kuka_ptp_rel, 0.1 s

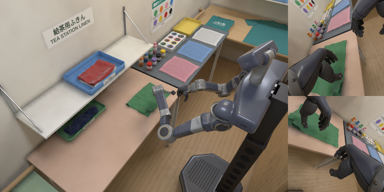R joints 22 32 -69 112 -4 -106 62, 437 -71 82, 0 0 -100, 97 -26 0, 46, tips 15 16 124, 21 77 125, 4 77 125, -13 78 122, -27 79 109. L joints 31 60 -72 78 68 -64 -20, 557 49 82, 0 1 -100, -53 85 0, 46, tips 15 -16 124, 21 -77 125, 4 -77 125, -13 -77 121, -28 -80 109. Torso joints 611. Base. Camera -41 1000 1279, 43 -55 -72, -79 -62 0

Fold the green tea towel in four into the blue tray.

R: PTP_REL {A1 0.07, A2 -0.01, A3 0.00, A4 -0.01, A5 0.03, A6 0.06, A7 -0.05}
R: GRIP(46.1)
L: PTP_REL {A1 -0.08, A2 0.02, A3 0.01, A4 -0.08, A5 0.00, A6 0.01, A7 0.01}
L: GRIP(45.9)
SET_base({forward 3.0, left 21.0, turn_left -1.94})
